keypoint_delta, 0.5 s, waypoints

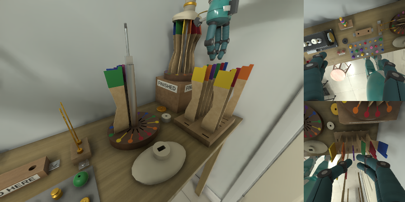R 217 17 384, 13 99 -8, 80 -6 59, 10, tips 0 -14 145, 12 13 146, -12 13 147. L -380 -72 24, 0 100 1, 95 0 33, 126, tips 0 75 145, 12 -74 147, -12 -74 147. Base. Head -19 27. Camera 1055, 0 45 89, 100 0 0

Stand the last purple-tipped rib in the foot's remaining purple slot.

R499531501496499497504499502t500500500i500500500m500500500 L500500500 B500500500 E500499
